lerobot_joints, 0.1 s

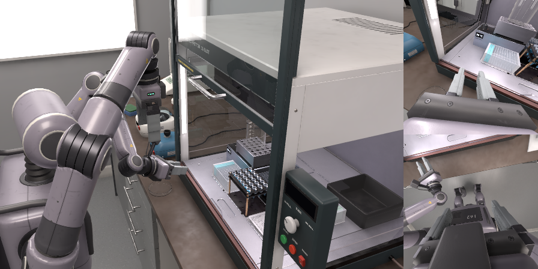R joints 159 6 -117 58 156 -115 50, 333 -75 1320, 0 0 -100, 0 -100 0, 94. L joints 136 12 -132 125 57 -81 -46, 485 148 1037, 86 29 -42, 32 -95 -1, 30. Torso joints 334. Camera 137 -917 1732, 34 83 -45, 93 -38 0
{"right_j1.pos": 159.2, "right_j2.pos": 6.0, "right_j3.pos": -117.4, "right_j4.pos": 58.0, "right_j5.pos": 156.5, "right_j6.pos": -115.2, "right_j7.pos": 50.0, "right_grip.pos": 100, "left_j1.pos": 136.1, "left_j2.pos": 12.1, "left_j3.pos": -131.7, "left_j4.pos": 125.4, "left_j5.pos": 57.0, "left_j6.pos": -80.9, "left_j7.pos": -46.0, "left_grip.pos": 32, "t1.pos": 334.1}

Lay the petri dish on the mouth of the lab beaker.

{"right_j1.pos": 159.2, "right_j2.pos": 6.0, "right_j3.pos": -117.4, "right_j4.pos": 58.0, "right_j5.pos": 156.5, "right_j6.pos": -115.2, "right_j7.pos": 50.0, "right_grip.pos": 100, "left_j1.pos": 132.7, "left_j2.pos": 10.3, "left_j3.pos": -133.6, "left_j4.pos": 132.2, "left_j5.pos": 55.9, "left_j6.pos": -88.3, "left_j7.pos": -35.2, "left_grip.pos": 32, "t1.pos": 334.1}
